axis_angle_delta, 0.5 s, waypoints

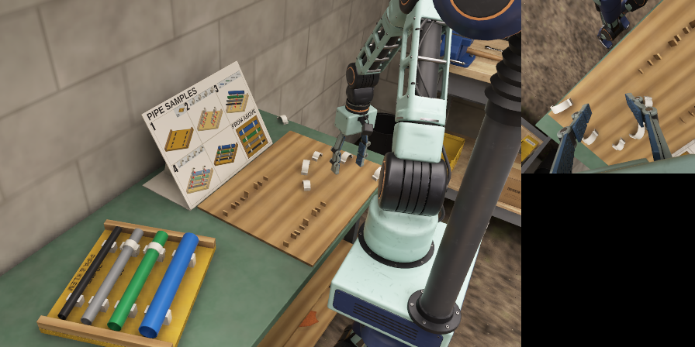R 266 -380 103, 0 0 -100, 54 84 0, 75. Base. Camera -70 749 943, 38 -69 -61, -87 -50 2

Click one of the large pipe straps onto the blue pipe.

position: -7.2 -10.7 -2.0; rotation: -0.01 0.00 1.00 7.5
